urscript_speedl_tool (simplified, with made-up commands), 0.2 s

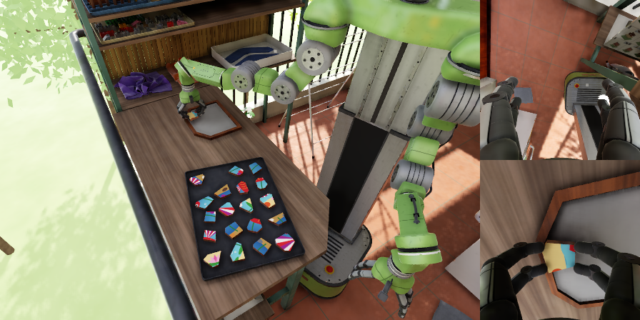R -243 838 1133, 0 100 0, 94 0 34, 40, tips 19 -29 131, 18 27 131, -18 28 130, -18 -28 131. L 390 832 292, 0 100 0, -73 0 68, 126, tips 18 74 147, 18 -74 147, -18 -74 147, -18 74 147. Base. Camera 872, -1 72 70, 100 1 0

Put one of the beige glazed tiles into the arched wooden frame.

right: speedl(in_tool([0.004, -0.002, 0.003, 0.00, 0.01, -0.04]), a=5)
right: rq_move(203)
right: set_thumb([0.000, 0.000, 0.000])
right: set_index([0.000, 0.000, 0.000])
right: set_middle([0.000, 0.000, 0.000])
right: set_ring([0.000, 0.000, 0.000])
left: speedl(in_tool([0.000, 0.000, 0.000, 0.00, 0.00, 0.00]), a=5)
left: rq_move(0)
left: set_thumb([0.000, 0.000, 0.000])
left: set_index([0.000, 0.000, 0.000])
left: set_middle([0.000, 0.000, 0.000])
left: set_ring([0.000, 0.000, 0.000])
set_base([0.000, 0.000, 0.00])
